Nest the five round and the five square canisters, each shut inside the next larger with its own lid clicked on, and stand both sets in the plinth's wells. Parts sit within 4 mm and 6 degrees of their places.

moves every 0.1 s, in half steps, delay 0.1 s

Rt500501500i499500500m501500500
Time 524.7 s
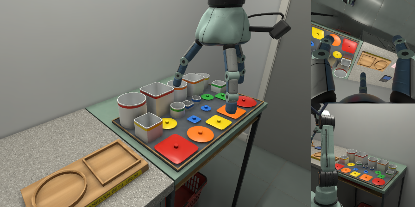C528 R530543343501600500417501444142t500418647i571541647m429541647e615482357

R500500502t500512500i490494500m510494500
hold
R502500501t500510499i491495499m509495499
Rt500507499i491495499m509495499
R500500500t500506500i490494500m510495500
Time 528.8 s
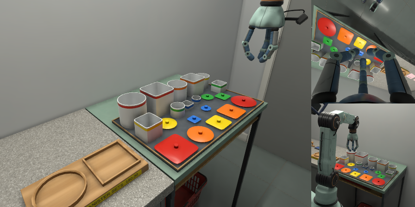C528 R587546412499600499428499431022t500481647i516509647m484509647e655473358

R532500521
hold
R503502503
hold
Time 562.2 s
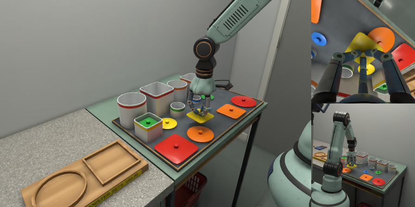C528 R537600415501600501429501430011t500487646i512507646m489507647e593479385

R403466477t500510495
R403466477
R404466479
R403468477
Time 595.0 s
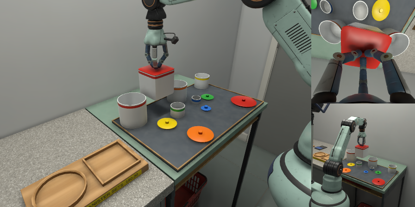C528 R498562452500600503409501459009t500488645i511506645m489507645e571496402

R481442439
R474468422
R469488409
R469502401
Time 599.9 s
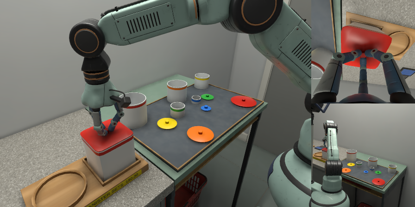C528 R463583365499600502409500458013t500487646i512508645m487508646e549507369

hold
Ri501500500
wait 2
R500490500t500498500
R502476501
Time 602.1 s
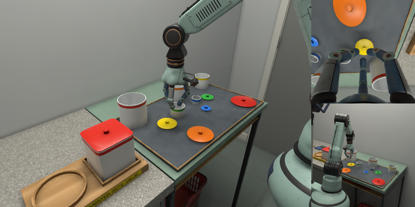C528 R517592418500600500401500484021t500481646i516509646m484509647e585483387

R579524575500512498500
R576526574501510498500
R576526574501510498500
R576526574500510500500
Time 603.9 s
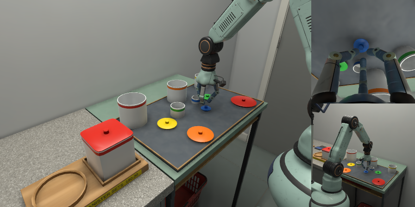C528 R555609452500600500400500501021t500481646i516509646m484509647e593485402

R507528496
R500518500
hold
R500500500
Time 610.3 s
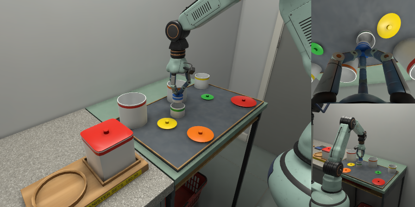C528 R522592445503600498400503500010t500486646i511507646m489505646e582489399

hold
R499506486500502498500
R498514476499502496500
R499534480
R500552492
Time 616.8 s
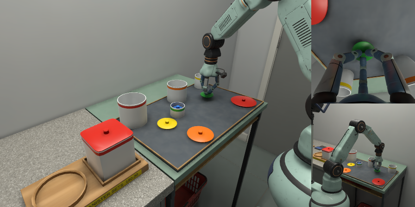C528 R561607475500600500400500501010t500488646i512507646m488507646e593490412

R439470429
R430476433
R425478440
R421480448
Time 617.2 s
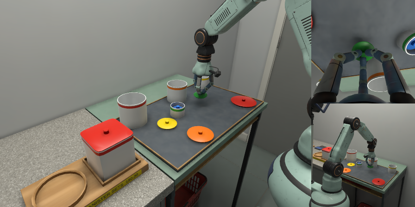C528 R549601462500600500400500501010t500488646i512507646m488507646e591487405

R417482455
R415486464
R418490471
R435498481
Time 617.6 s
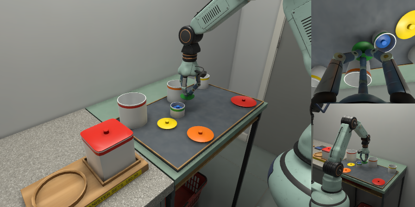C528 R529597451501600500400501501010t500488646i512507646m488507646e583489401

R458506490
R478506495
hold
hold
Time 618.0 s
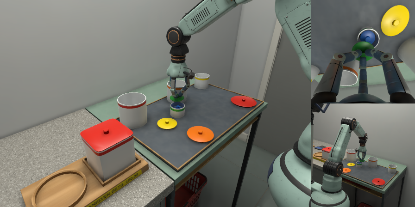C528 R521597448501600500400501501010t500488646i512507646m488507646e580491402

R500500500500500502500
hold
hold
hold
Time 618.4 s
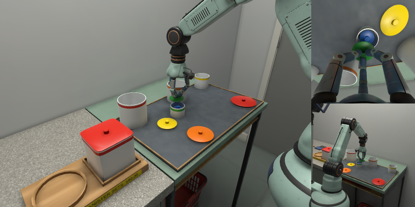C528 R521597448500600500400500501010t500488646i512507646m488507646e580490402

R501502481498500500500
R503504464495500503500
R503514464
R502522475
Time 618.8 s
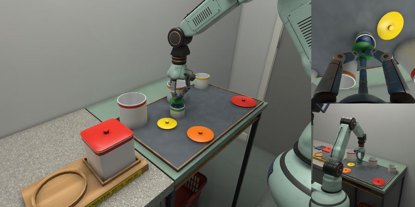C528 R522599443498600498400498501010t500488646i512507646m488507646e581489400

R499524488498500500500i488493492m511494494
R501520496
R500518500
R500516502
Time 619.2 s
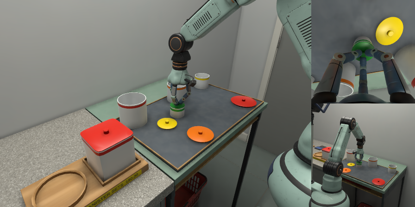C528 R522603441498600497400498501010t500488646i512507646m488507646e580490400

R500516500
R500516500
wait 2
R500504500t500508496i488493494m510493495
R500494500
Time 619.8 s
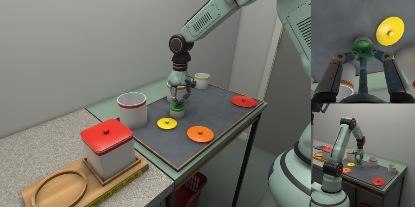C528 R522603441498600497400498501010t500489646i512507645m488507645e580490400

R503488503
R508480508
R529472524
R550468543
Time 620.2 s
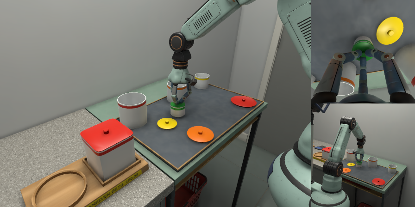C528 R523600442498600497400498501010t500488646i512507646m488507646e583488400

R567468560
R574470572
R571472579
R568472582
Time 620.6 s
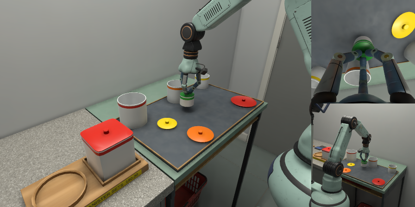C528 R536594454498600497400498501010t500488646i512507646m488507646e589486402

R562474583
R560474590
R550474593501500498500
R545472596
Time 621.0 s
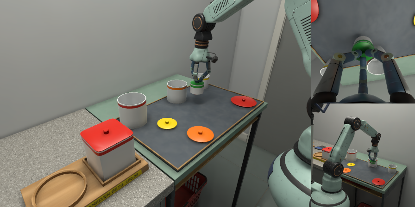C528 R550588473497600497400497501010t500488646i512507646m488507646e593488408

R539474597
R536474600
R528476602
R522478604
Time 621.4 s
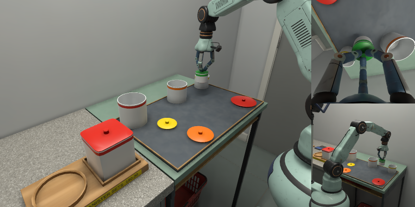C528 R559581497498600497400498501010t500488646i512507646m488507646e594498424

R516484603m512493494
R510494597
R505510569
R502520541
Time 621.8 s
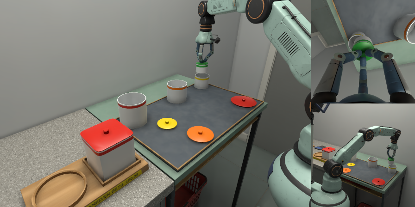C528 R562578517498600497400498501010t500488646i512507646m488507646e593513437

R499516519
R500506506
hold
hold
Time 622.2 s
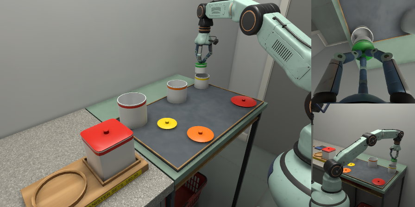C528 R562582523498600497400498501010t500488646i512507646m488507646e593521442

hold
hold
hold
R506504490502500501500
R514510480507500502500
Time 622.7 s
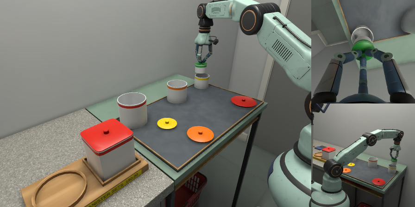C528 R562582522498600497400498501010t500488646i512507646m488507646e593520442

R514522480
R507542488502500501500
R501560498
R500568502
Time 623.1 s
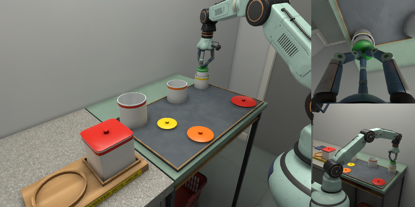C528 R564591519497600500400497501010t500488646i512507646m488507646e594513438

R500560500
R500546498
R500530500
R500520500
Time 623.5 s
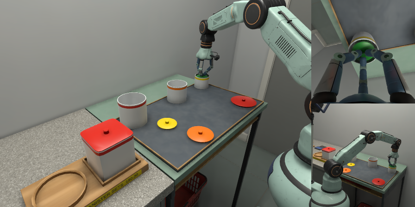C528 R564601519497600500400497501010t500488646i512507646m488507646e594515439

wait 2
R500500500
Rm512493493
Rt500506498i491494496m509495495
Rt500502499i497498498m503498498
Rt500499500i501501500m499501500
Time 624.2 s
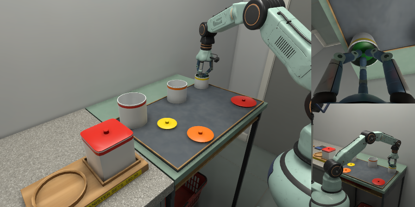C528 R564602519497600501400497501011t500488647i512507646m488507646e594516439

Rt500497500i503502500m497502500
Rt500496500i503502500m497502500
hold
Rt500497500i501500500
Rt500498500
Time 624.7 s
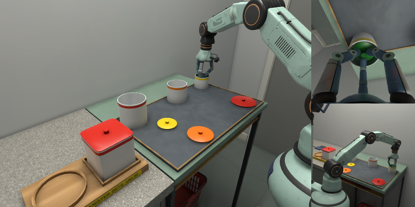C528 R564602519497600501400497501020t500483647i516509646m484509646e594516439

Ri501500500m499500500
Rt500499500
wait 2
R500490500
R499478496
R497476480
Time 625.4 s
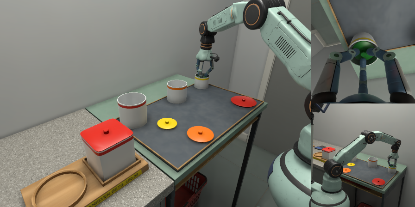C528 R564601519497600501400497501022t500481646i516509646m484509646e594515439

R496480460
R491486432
R485494409
R480502398500500498500
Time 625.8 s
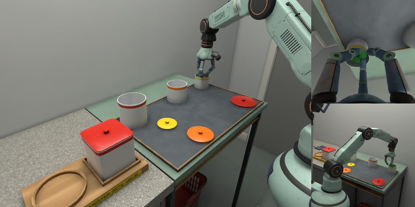C528 R563597508496600501400496501022t500481646i516509646m484509646e594507432

R476506397
R470506398
R466508399498500499500
R461508401
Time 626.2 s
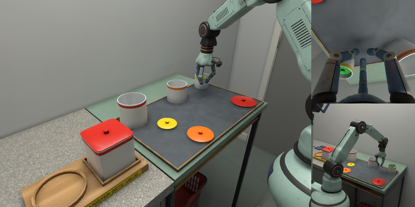C528 R558598485497600501400497501022t500481646i516509646m484509646e593494418

R458508405
R452508407
R447508410
R442508409498500499500
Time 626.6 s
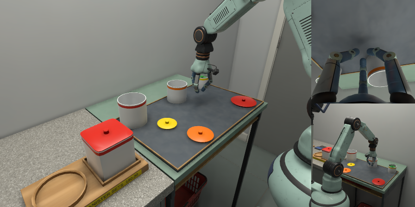C528 R548600464498600501400498501022t500481646i516509646m484509646e592488407

R439508414
R434508418
R429506423
R426508426
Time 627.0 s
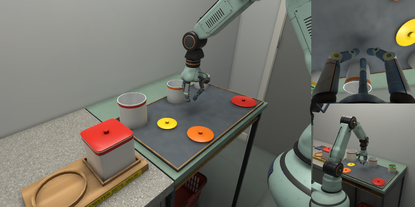C528 R532602443500600501400500501022t500481646i516509646m484509646e586486399

R425510430498500500500
R424512435
R425514440498500500500
R442516457
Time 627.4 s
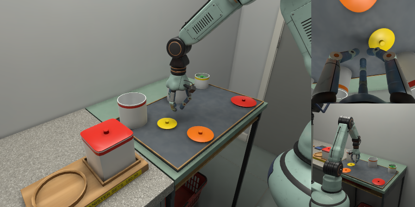C528 R516605429500600501400500501022t500481646i516509646m484509646e577489395

R462518472498500500500
R483512488
hold
hold
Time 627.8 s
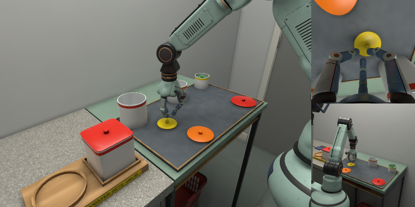C528 R511607425500600500400500501022t500481646i517509646m484509646e574492395

R500500500
hold
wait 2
R492510485
R485522475
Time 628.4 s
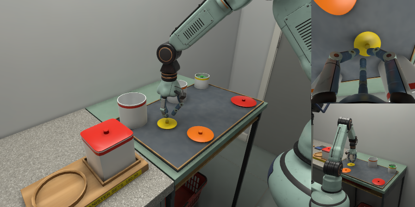C528 R511607425500600500400500501022t500481646i517509646m484509646e574492395

R489530482
R496528493
R500516500
R500506500
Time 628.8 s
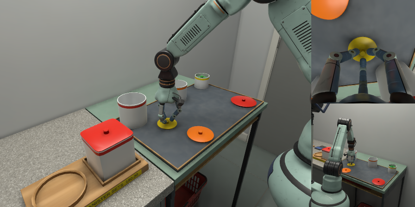C528 R509613421500600500400500501022t500481646i517509646m484509646e570494395

hold
hold
Rt500505500i496498500m504498500
hold
Rt500505500m504498500
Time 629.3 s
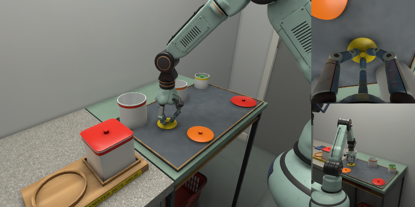C528 R509613421500600500400500501018t500484647i515508646m485508646e570494395

Rt500505500i496498500m504498500
Rt500501500m500499500
Rt500502499i498499499m502498499
Rt500506497i494496496m508495496
Rt500509496i491495495m511494494
R500496500t500508496
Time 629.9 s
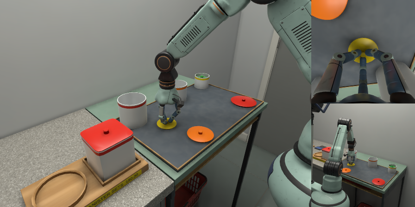C528 R509613421500600500400500501011t500487647i512507646m488507647e570494395

R502478500
R503454503m509494495
R505426511
R512408524
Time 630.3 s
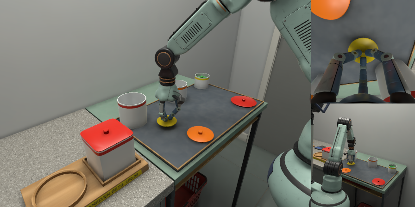C528 R509608422500600500400500501011t500488646i512507646m488507646e572492394

R524414546i491495495
R533430566t500509496i489494494m511493494
R540452585t500510495i488493493m512492493
R544476594m513492492
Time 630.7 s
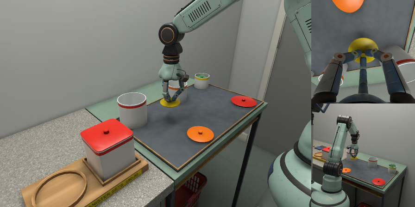C528 R514590431499600500400499501011t500488646i512507646m488507646e581487394

R548490601
R550498599
R550498599
R550498601
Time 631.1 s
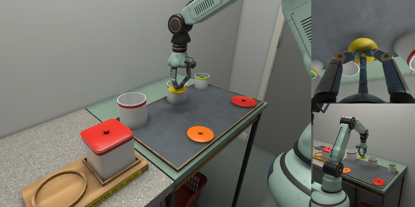C528 R524587452500600499400500501010t500488646i512507646m488507646e584488401

R548500599
R548498599
R548498599
R550500599
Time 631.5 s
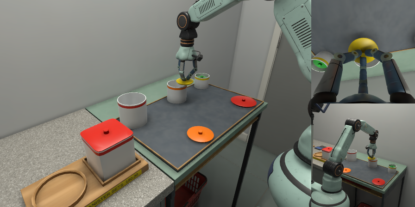C528 R534586474499600499400499501010t500488646i512507646m488507646e585493411

R550500601
R550498601
R550500601
R547502597504500499500
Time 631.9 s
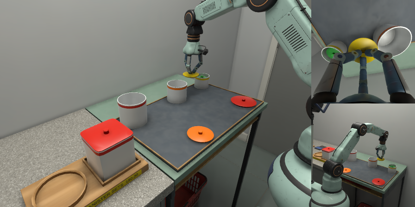C528 R546586499499600499400499501010t500488646i512507646m488507646e587504427

R547508595
R543516590
R530526563
R518530537
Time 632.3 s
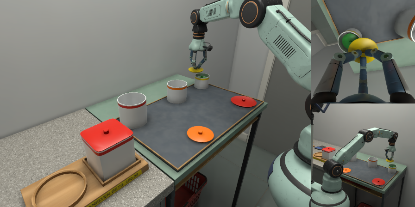C528 R555588517500600500400500500010t500488646i512507646m488507646e589516438

R506518515
hold
R500500502
hold
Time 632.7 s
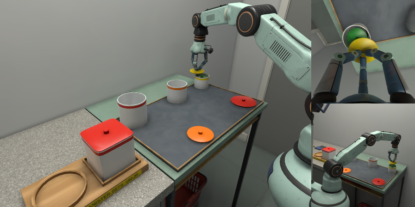C528 R557592522500600500400500501010t500488646i512507646m488507646e590521442

hold
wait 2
R518504491498500499500
R535508485496500499500
R537514484
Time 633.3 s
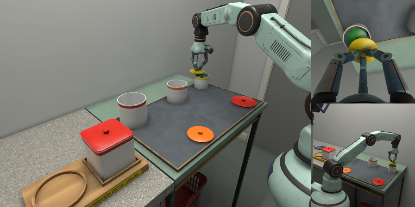C528 R560593521500600499400500501010t500488646i512507646m488507646e591519441

R526522487498500500500
R513524493
R504520499
R500518500
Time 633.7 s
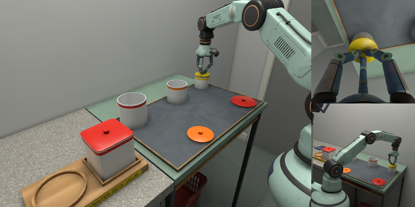C528 R564597519500600498400500501010t500488646i512507646m488507646e593516440

R500518500
R500520500i487493493m511491493
hold
hold
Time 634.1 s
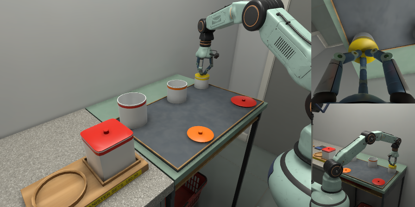C528 R564598519500600499400500501010t500488646i512507645m489507646e593517440

R500506500t500511494i486492492m513491492
R500496500m514490492
R500488500t500512494i485492491
R498476499
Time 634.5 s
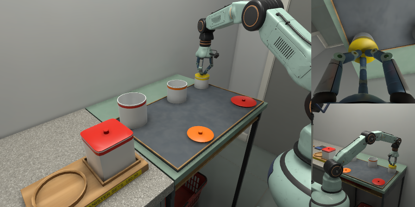C528 R564598519500600498400500501010t500488646i511507645m488507646e593517440

R489458490t500508496i490494494m510493494
R479444481i490494495
R460434465
R442432449t500510495i489493493m512492493
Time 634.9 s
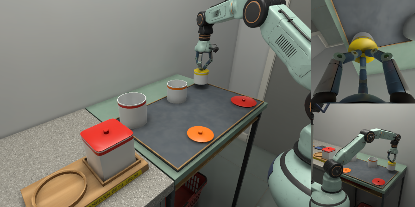C528 R560586515500600498400500501010t500488646i512507646m488507646e592511436

R431438439t500511494i487492492m513491492
R428448436498500500500t500512494i485491491m515491491
R425450432
R425454432
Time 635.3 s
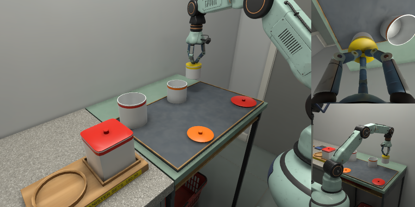C528 R546575503500600498400500501010t500488646i511506646m488507646e588505428

R423456433i486492491
R426464434
R436482442
R449502455
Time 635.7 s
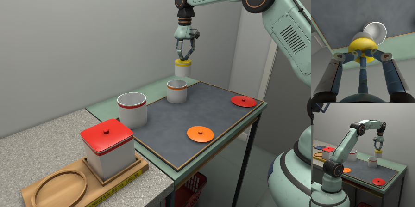C528 R529567486500600498400500501010t500488646i511506645m488507646e581500418

R469518475
R485526489
R495518495
R500506498
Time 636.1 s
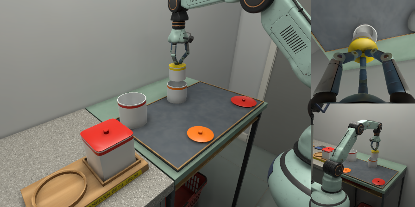C528 R524571483500600498400500501010t500488646i511506645m488507646e579500417

hold
R500500500
hold
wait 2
R500504485501500504500
